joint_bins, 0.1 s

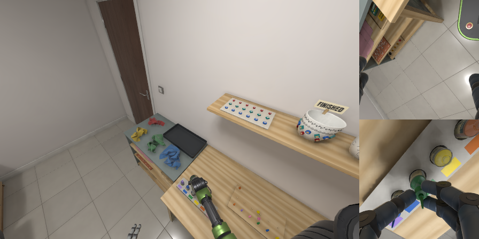R joints -17 -7 88 -10 -45 -161, 447 -118 875, -6 2 -100, -100 -6 6, 6, tips 0 -12 144, 12 11 146, -12 10 146. L joints -6 -56 137 0 -92 1, 166 212 1011, 48 -5 -88, -87 8 -48, 126, tips 0 75 145, 12 -74 147, -12 -74 147. Torso joints 829. Base. Camera 115 -3 1845, 76 -3 -65, -4 -100 0

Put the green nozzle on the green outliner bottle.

129 129 127 128 129 127 0 128 128 128 128 128 128 128 128 128 128 128 128 128 128 128 255 128 128 128 128 128 128 128 128 128 128 128 128 128
